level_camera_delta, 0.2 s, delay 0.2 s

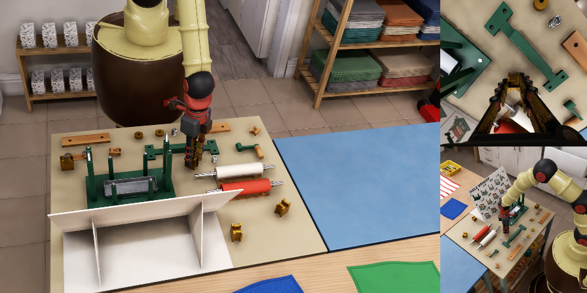R 18 973 1000, 0 100 1, 49 0 87, 25. Base. Camera 1017, 7 68 73, 99 -11 0

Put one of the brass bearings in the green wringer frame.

R493420489500520500491 B500500500
